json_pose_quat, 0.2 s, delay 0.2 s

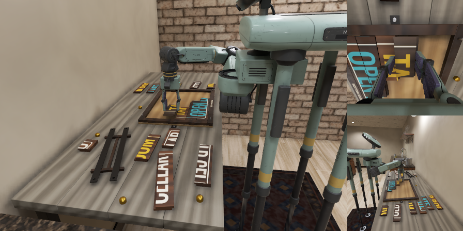R 505 -126 63, 0 0 -100, 100 -1 0, 48. Base. Camera 301 844 479, 18 -89 -42, -98 -18 -4
{"arm": {"position": [0.505, -0.126, 0.063], "rotation": [0.000, -0.711, -0.703, -0.001], "gripper": 0.048}, "base": [0.000, 0.000, 0.000]}

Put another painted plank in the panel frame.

{"arm": {"position": [0.505, -0.127, 0.057], "rotation": [-0.002, -0.711, -0.703, -0.001], "gripper": 0.038}}
